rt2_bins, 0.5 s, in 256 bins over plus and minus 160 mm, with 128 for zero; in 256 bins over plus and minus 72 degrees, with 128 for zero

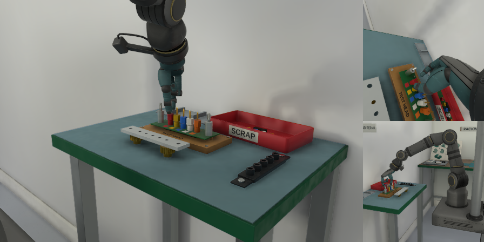R 494 118 60, -1 -1 -100, 87 49 -1, 12, tips 13 22 104, 14 56 105, 6 36 57. Base. Camera 39 -319 206, 72 64 -27, 67 -74 0

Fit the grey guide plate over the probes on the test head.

0 128 128 132 128 128 128 212 128 127 129 128 129 129 128 128 130 128 128 128
